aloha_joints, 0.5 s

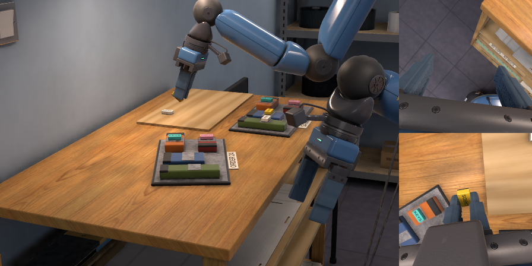R joints 18 19 103 0 -103 22, 569 -374 110, 31 -10 -95, -62 -77 -12, 17. L joints 10 10 108 4 -96 160, 557 287 78, 39 1 -92, -17 -98 -8, 94. Torso joints 711. Base. Camera 1029 1104 512, -31 -90 -31, -94 33 -2
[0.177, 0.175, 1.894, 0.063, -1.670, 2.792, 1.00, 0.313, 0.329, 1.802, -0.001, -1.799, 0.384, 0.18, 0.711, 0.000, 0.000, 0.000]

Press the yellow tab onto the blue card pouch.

[0.178, 0.174, 1.894, 0.064, -1.670, 2.792, 1.00, 0.219, 0.342, 1.780, 0.109, -1.803, 0.862, 0.10, 0.711, 0.000, 0.000, 0.000]
